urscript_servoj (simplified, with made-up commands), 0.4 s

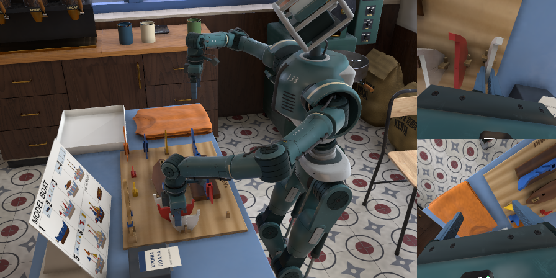R joints 94 67 -79 114 -82 102 -117, 400 -302 1115, 1 1 -100, 26 97 1, 110. L joints 83 42 -101 77 -91 74 -142, 539 269 918, 0 0 -100, -4 100 0, 7. Torso joints 465. Base. Camera 591 1295 1809, -13 -86 -50, -99 16 -1
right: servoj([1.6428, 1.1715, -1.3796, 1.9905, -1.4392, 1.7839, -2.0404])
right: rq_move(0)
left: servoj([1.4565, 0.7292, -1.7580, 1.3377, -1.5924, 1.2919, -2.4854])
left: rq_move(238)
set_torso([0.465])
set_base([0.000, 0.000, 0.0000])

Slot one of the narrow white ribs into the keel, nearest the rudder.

right: servoj([1.6447, 1.1709, -1.3786, 1.9899, -1.4375, 1.7862, -2.0400])
left: servoj([1.5258, 0.7415, -1.7787, 1.3654, -1.5527, 1.3271, -2.4796])
left: rq_move(254)
set_torso([0.464])
set_base([0.000, 0.000, 0.0001])
